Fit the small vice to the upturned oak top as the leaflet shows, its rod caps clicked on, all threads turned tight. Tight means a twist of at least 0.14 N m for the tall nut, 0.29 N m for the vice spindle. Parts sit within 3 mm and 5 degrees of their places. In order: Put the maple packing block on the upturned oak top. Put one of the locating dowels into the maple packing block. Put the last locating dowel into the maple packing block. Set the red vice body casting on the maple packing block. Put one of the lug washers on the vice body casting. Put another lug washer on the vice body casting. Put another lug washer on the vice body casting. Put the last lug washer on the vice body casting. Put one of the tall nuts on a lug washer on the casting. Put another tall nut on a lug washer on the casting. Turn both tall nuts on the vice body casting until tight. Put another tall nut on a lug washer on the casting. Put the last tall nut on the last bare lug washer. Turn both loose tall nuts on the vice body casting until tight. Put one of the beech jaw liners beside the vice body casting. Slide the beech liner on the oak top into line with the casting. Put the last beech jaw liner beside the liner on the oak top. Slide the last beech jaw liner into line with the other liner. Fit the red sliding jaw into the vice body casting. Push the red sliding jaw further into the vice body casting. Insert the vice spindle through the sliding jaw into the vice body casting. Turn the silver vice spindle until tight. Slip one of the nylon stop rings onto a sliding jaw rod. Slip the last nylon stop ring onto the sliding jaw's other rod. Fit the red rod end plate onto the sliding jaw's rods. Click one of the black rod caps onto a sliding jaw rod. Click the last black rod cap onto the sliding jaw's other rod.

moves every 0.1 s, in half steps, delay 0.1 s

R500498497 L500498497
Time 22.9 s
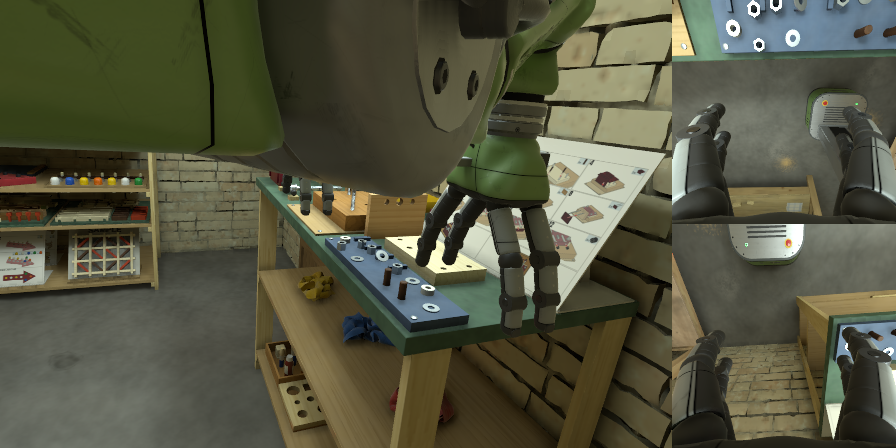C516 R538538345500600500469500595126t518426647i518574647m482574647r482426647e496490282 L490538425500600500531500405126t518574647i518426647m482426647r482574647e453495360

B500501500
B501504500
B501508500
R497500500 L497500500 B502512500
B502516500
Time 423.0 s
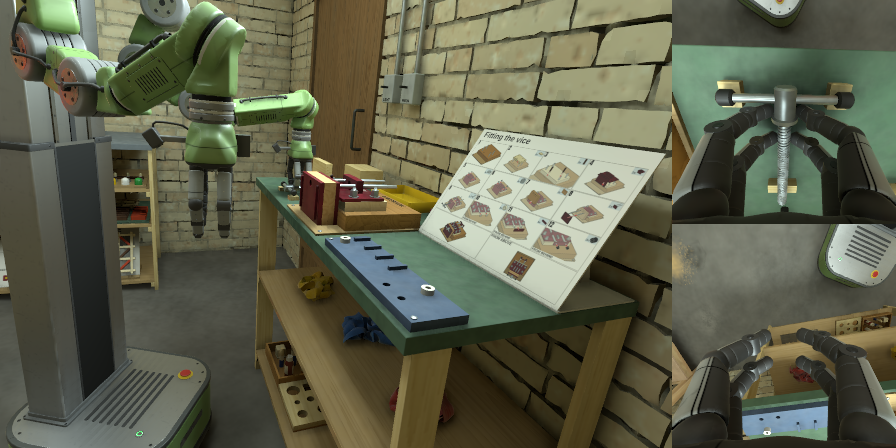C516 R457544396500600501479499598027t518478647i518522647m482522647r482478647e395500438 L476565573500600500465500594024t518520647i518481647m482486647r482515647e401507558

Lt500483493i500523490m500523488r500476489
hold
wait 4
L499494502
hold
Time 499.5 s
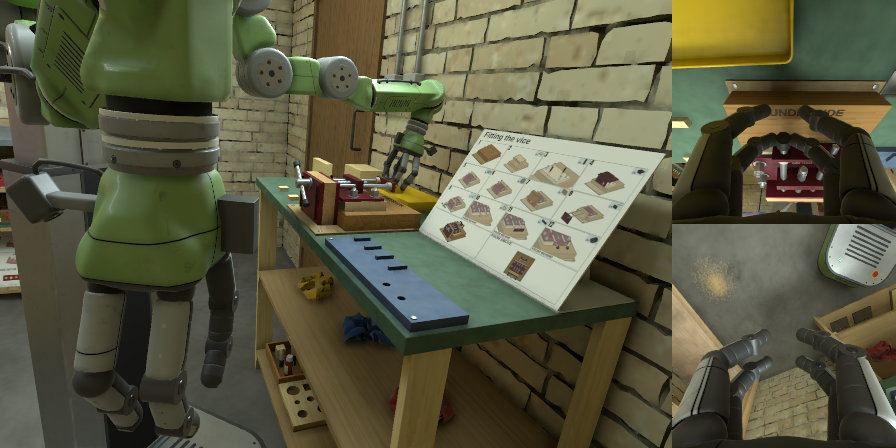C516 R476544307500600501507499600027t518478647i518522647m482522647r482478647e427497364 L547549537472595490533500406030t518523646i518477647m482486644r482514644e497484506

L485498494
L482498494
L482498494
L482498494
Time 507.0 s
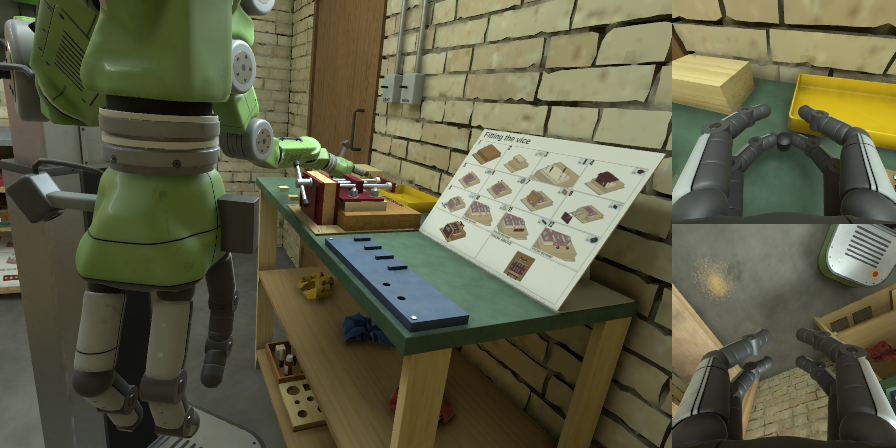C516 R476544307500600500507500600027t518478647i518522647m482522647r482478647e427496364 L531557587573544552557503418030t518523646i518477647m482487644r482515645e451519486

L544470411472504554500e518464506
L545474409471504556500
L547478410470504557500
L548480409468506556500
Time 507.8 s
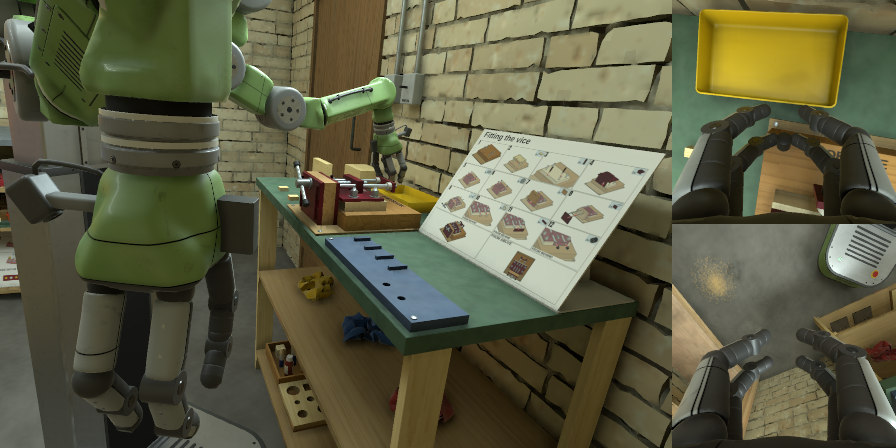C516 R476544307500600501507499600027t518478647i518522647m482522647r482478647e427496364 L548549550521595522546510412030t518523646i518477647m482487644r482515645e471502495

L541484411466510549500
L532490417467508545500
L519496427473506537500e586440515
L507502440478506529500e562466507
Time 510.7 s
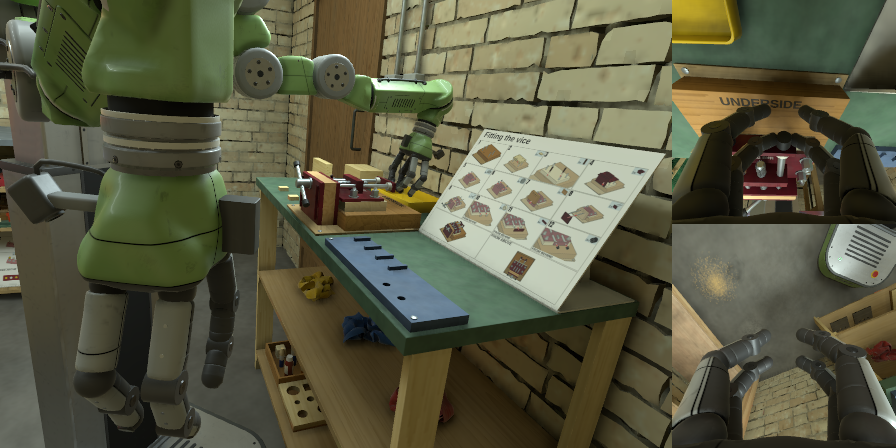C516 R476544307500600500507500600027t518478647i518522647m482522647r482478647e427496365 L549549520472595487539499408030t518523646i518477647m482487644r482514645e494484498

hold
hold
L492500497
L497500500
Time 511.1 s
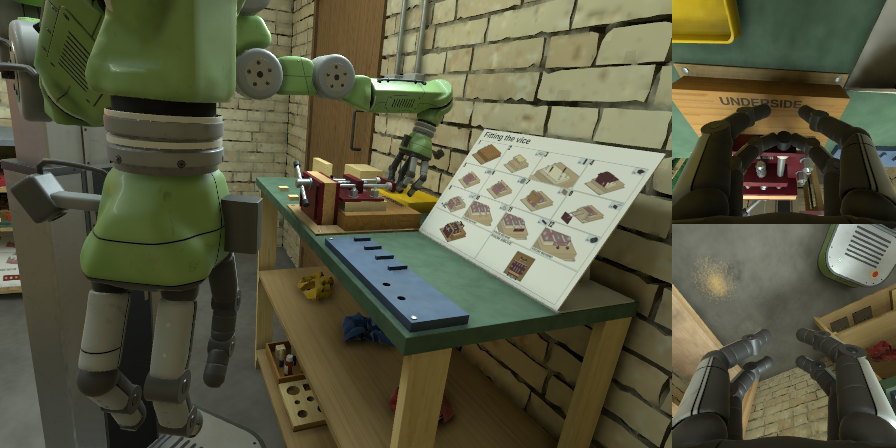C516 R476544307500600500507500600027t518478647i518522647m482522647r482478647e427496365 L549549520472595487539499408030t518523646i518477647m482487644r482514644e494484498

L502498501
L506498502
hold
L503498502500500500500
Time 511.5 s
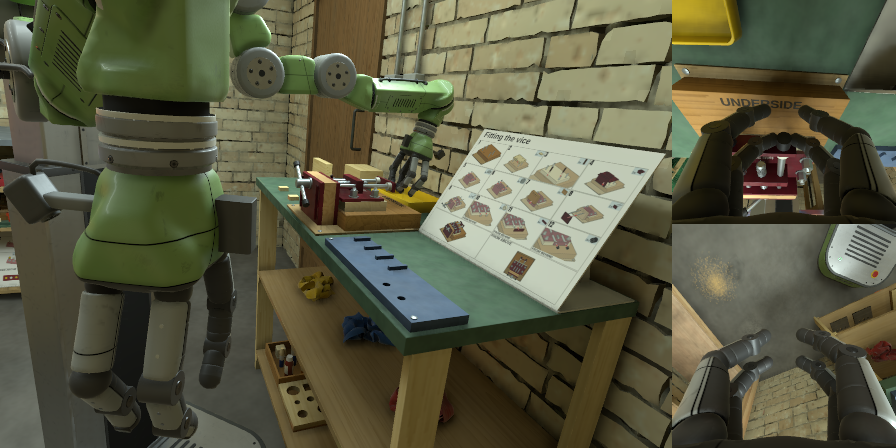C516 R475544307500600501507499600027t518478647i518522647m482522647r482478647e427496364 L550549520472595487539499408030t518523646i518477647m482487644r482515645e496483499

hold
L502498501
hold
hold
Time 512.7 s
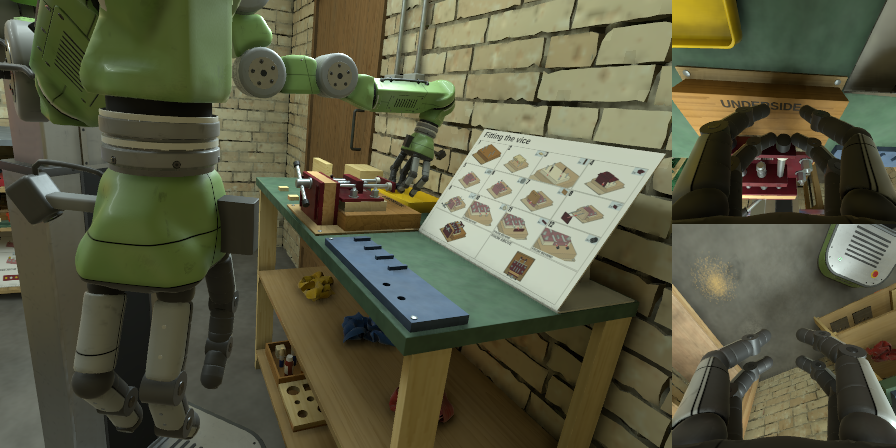C516 R476544307500600501507499600027t518478647i518522647m482522647r482478647e427496364 L550549520471595487539499408033t518525646i518476647m482484645r482517645e497483499

L497458500501500498500t500508500m500485501r500514501
L508440503506498489500t500505500m500487501r500513501
L518434506510498480500t500501500m500493501
L526436509513500472500
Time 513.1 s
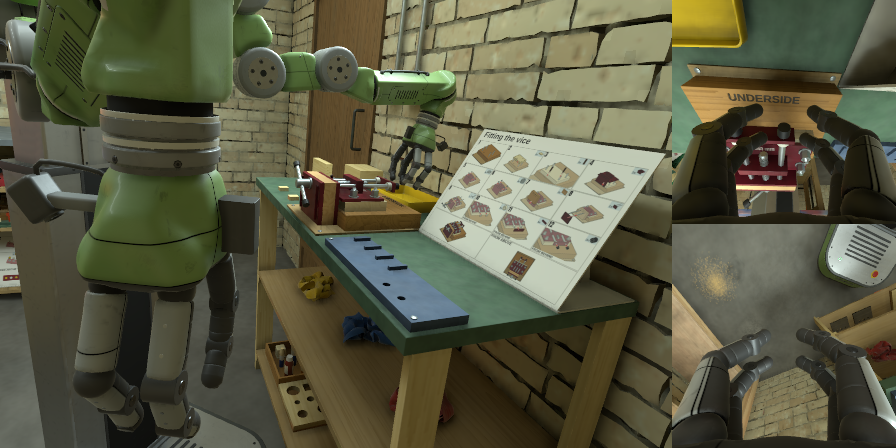C516 R476544307500600501507499600027t518478647i518522647m482522647r482478647e427496364 L552540521477597490539500408050t518533646i518467647m482470646r482530646e494479498

L529446512514500468500
L526460512512500471500m500499500
L518474509508500479500
L509486504506500489500
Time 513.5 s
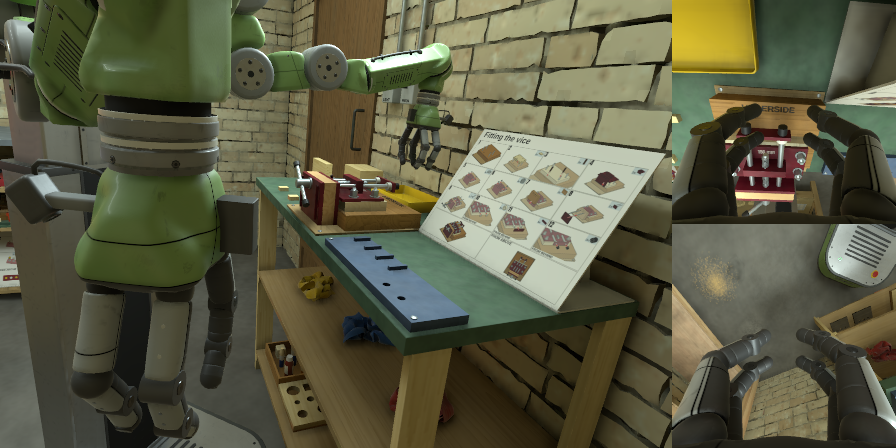C516 R476544307500600501507499600027t518478647i518522647m482522647r482478647e427496364 L559530523497600498539500408050t518533647i518467647m482468647r482532646e489481496

hold
hold
hold
hold
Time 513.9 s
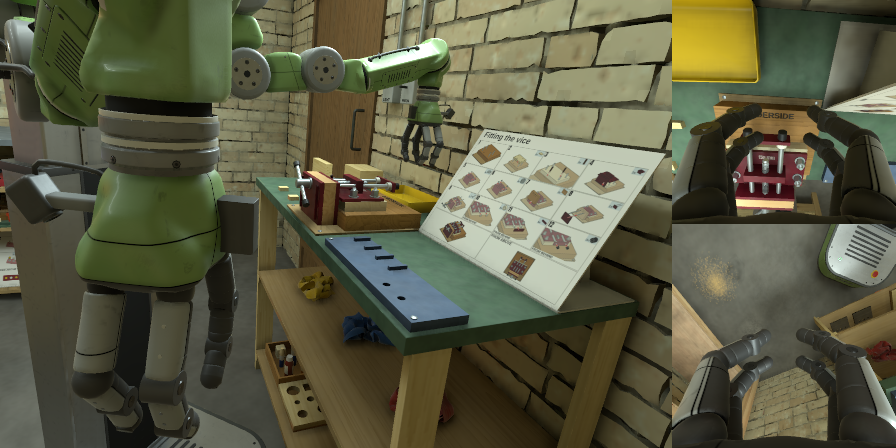C516 R476544307500600501507499600027t518478647i518522647m482522647r482478647e427496364 L560529524500600500539500408050t518533647i518467647m482467647r482532646e489481496

hold
hold
hold
hold
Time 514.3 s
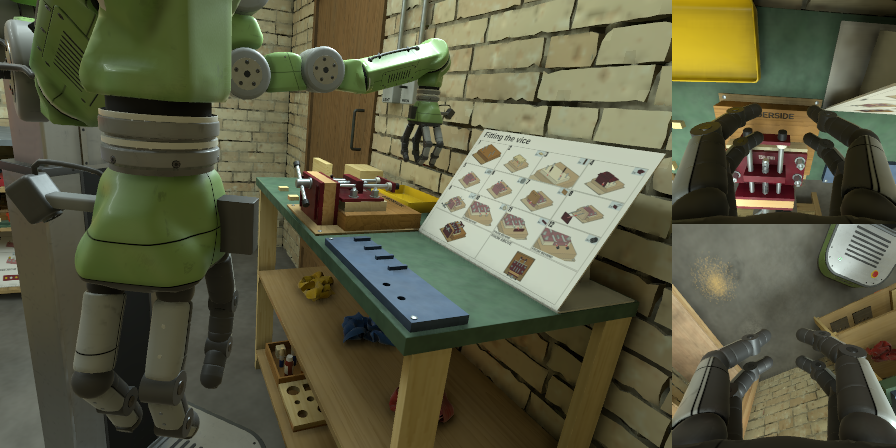C516 R476544307500600501507499600027t518478647i518522647m482522647r482478647e427496364 L560529524500600500539500408050t518533647i518467647m482467647r482532646e489481496

hold
hold
hold
hold
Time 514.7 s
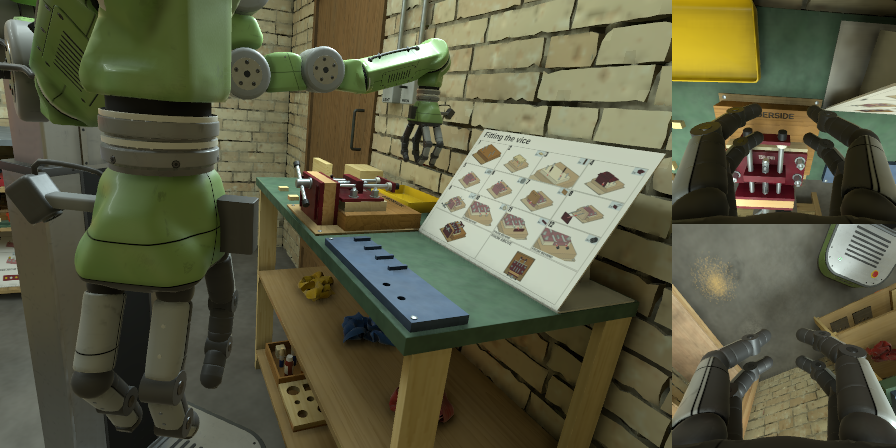C516 R476544307500600501507499600027t518478647i518522647m482522647r482478647e427496364 L560529524500600500539500408050t518533647i518467647m482467647r482532646e489481496

done
